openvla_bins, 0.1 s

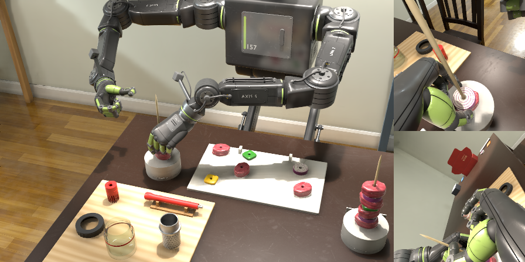R -198 -84 1334, 83 18 -54, -53 56 -63, 34, tips 16 13 109, 15 81 110, 7 43 74, -10 40 66, -21 39 60. L -100 45 1360, -18 59 79, 79 -39 47, 26, tips 15 -18 124, 15 -74 125, 7 -45 65, -10 -42 58, -21 -41 53. Base. Camera 917, -5 -81 -59

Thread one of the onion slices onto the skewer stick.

128 128 128 128 128 128 89 128 128 128 128 128 128 128 128 128 128 128 128 128 128 128 128 128 128 128 128 128 90 128 129 128 128 126 128 128 128 130 128 129 129 128 128 130 128 128 128
